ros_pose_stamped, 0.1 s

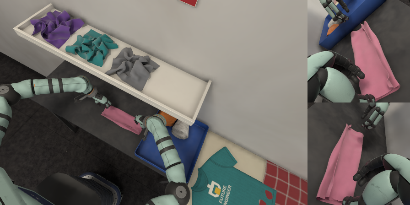R 574 -108 888, -3 -6 -100, 34 94 -7, 30, tips 13 18 104, 17 61 105, 3 61 105. L 578 143 868, -2 2 -100, -28 96 2, 31, tips 13 -18 104, 17 -61 105, 3 -62 105. Base. Camera 292 -223 1776, 45 12 -89, 46 -88 12
right_pose: {position: {x: 0.5738, y: -0.1076, z: 0.8883}, orientation: {x: -0.171, y: -0.985, z: 0.032, w: 0.010}}
right_gripper: {position: 0.0301}
right_thumb: {thumb_x: 0.0128, thumb_y: 0.0185, thumb_z: 0.1043}
right_index: {index_x: 0.0175, index_y: 0.0610, index_z: 0.1049}
right_middle: {middle_x: 0.0035, middle_y: 0.0613, middle_z: 0.1052}
left_pose: {position: {x: 0.5777, y: 0.1433, z: 0.8683}, orientation: {x: 0.140, y: -0.990, z: -0.010, w: 0.007}}
left_gripper: {position: 0.0308}
left_thumb: {thumb_x: 0.0127, thumb_y: -0.0177, thumb_z: 0.1044}
left_index: {index_x: 0.0175, index_y: -0.0606, index_z: 0.1054}
left_middle: {middle_x: 0.0034, middle_y: -0.0615, middle_z: 0.1052}
base: {forward: 0.0000, left: 0.0000, turn_left: 0.000}

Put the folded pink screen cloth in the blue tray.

right_pose: {position: {x: 0.5774, y: -0.1010, z: 0.8812}, orientation: {x: -0.134, y: -0.991, z: 0.019, w: 0.006}}
right_gripper: {position: 0.0220}
right_thumb: {thumb_x: 0.0127, thumb_y: 0.0215, thumb_z: 0.1039}
right_index: {index_x: 0.0175, index_y: 0.0585, index_z: 0.1049}
right_middle: {middle_x: 0.0035, middle_y: 0.0595, middle_z: 0.1053}
left_pose: {position: {x: 0.5830, y: 0.1385, z: 0.8492}, orientation: {x: 0.088, y: -0.996, z: 0.017, w: -0.002}}
left_gripper: {position: 0.0209}
left_thumb: {thumb_x: 0.0132, thumb_y: -0.0230, thumb_z: 0.1039}
left_index: {index_x: 0.0175, index_y: -0.0580, index_z: 0.1049}
left_middle: {middle_x: 0.0033, middle_y: -0.0599, middle_z: 0.1052}
base: {forward: 0.0000, left: 0.0001, turn_left: 0.000}
